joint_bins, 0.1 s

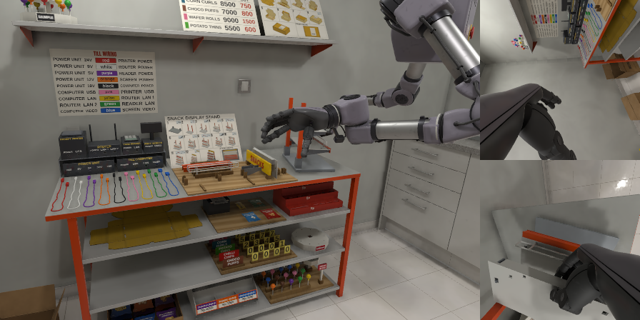R joints 10 36 66 66 -45 132, 563 -530 214, 94 31 -15, -13 -8 -99, 13, tips 16 32 123, 22 60 125, 5 60 125, -12 43 56, -28 40 51. L joints -48 11 128 -70 -54 31, 235 435 354, 5 86 -51, -98 -6 -21, 96, tips 15 12 123, 26 -105 124, 5 -106 125, -16 -106 122, -40 -102 103. Torso joints 717. Base. Camera -153 1144 555, 57 -76 -29, -79 -61 2

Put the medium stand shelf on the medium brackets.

128 128 129 128 128 129 0 126 112 137 129 137 132 128 136 132 128 128 128 128 128 128 128 128 128 128 128 128 255 128 128 128 128 128 128 128 128 128 128 128 128 128 128 128 128 128 128 128
